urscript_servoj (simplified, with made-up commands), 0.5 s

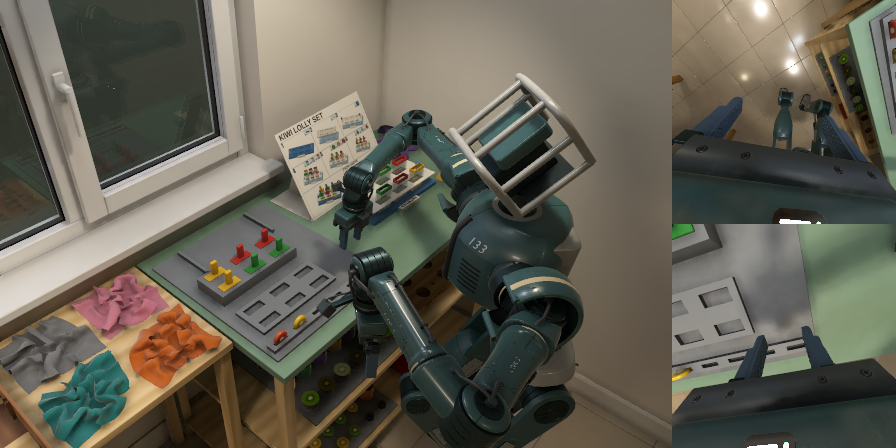R joints 101 77 -105 131 -97 86 100, 345 -314 107, 7 -7 -100, -72 -69 0, 49. L joints 105 54 -81 120 108 -103 69, 363 205 250, 0 0 -100, 0 -100 0, 110. Torso joints 374. Base. Camera 485 976 1136, -6 -80 -60, -100 7 0
right: servoj([1.7561, 1.3474, -1.8327, 2.2846, -1.6889, 1.5014, 1.7496])
right: rq_move(142)
left: servoj([1.8292, 0.9484, -1.4177, 2.1000, 1.8899, -1.8024, 1.2014])
left: rq_move(0)
set_torso([0.374])
set_base([0.000, 0.000, 0.0000])

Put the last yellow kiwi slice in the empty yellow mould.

right: servoj([1.7174, 0.8819, -1.8256, 2.0169, -1.6012, 1.4207, 1.9321])
left: servoj([1.8302, 0.9489, -1.4168, 2.0985, 1.8923, -1.8034, 1.2003])
set_torso([0.373])
set_base([0.000, 0.000, 0.0001])
